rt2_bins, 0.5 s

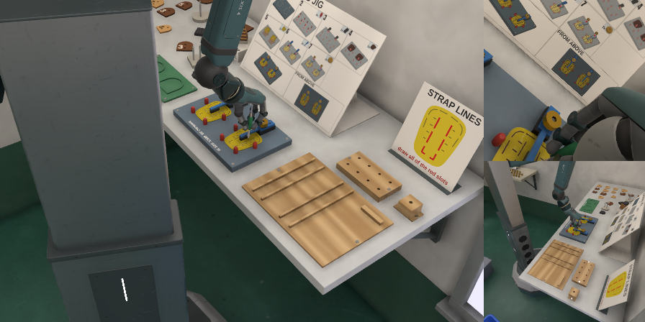R 205 -346 896, 0 0 -100, 35 -94 0, 2, tips 14 38 124, 24 52 125, 6 57 125. Base. Camera -922 -91 1823, 72 -15 -67, -19 -98 2

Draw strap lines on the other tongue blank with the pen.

0 128 127 125 128 128 128 255 128 128 128 128 128 128 128 128 128 128 128 128
